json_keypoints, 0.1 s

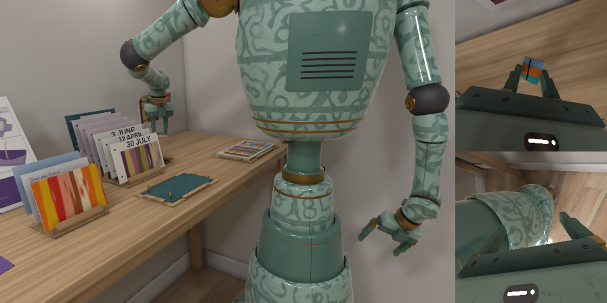R -11 -253 568, 38 31 -87, -15 -91 -39, 110. L 416 513 863, 8 7 -99, 47 -88 -3, 39. Base. Camera -863 228 1139, 96 0 -28, -1 -100 -2
{"right": {"points": [-56.8, -290.5, 672.1, -1.3, -193.9, 593.4, -20.4, -311.9, 542.3]}, "left": {"points": [406.4, 504.2, 982.0, 430.2, 487.0, 862.0, 402.6, 538.9, 863.4]}, "base": [0.0, 0.0, 0.000]}

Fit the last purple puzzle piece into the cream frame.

{"right": {"points": [-56.7, -290.6, 672.1, -1.2, -193.9, 593.4, -20.3, -311.9, 542.3]}, "left": {"points": [379.8, 442.5, 984.7, 417.4, 434.3, 867.9, 398.9, 484.8, 870.8]}}
